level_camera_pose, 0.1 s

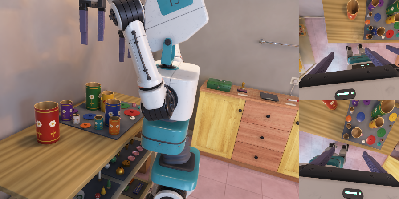R -102 233 1231, 0 100 0, 25 0 97, 117. L -212 122 951, 0 100 0, 24 0 97, 128. Base. Camera 676, 3 35 94, 100 -9 0
R474558558500600500525500597117 L447530488500600500524500597128 B500500500

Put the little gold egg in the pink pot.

R473564564499600500532500595077
